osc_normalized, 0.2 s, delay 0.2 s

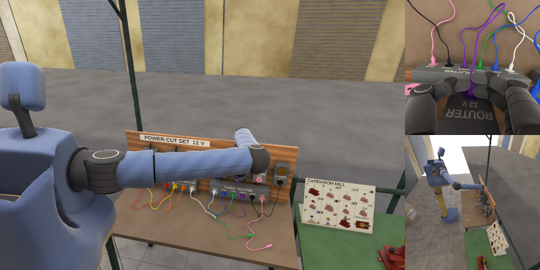R 729 -722 201, 12 -2 -99, 8 100 -1, 2, tips 0 -16 159, 15 6 160, -15 12 160. Base. Camera -585 -668 1197, 88 12 -46, 13 -99 -1

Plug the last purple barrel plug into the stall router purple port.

[0.006, -0.006, -0.003, 0.000, 0.000, 0.000, 1.00, 0.000, 0.000, 0.000, 0.000, 0.000, 0.000, 0.000, 0.000, 0.000, 0.001, 0.000, 0.002]
